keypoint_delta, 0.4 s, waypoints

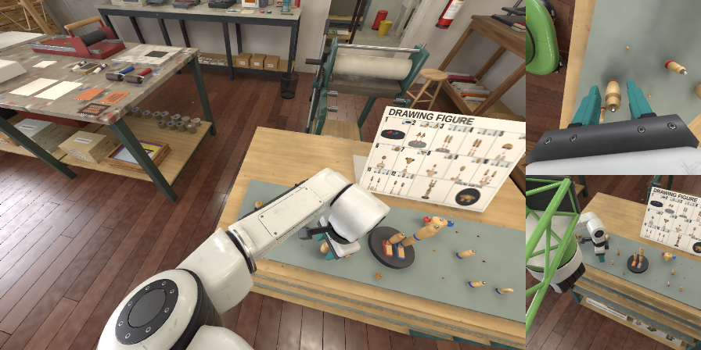R 180 529 156, 0 100 0, -29 0 96, 44. Base. Camera 1422, 0 79 62, 100 0 0

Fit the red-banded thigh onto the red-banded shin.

R500505500488500538512500462 B500500500
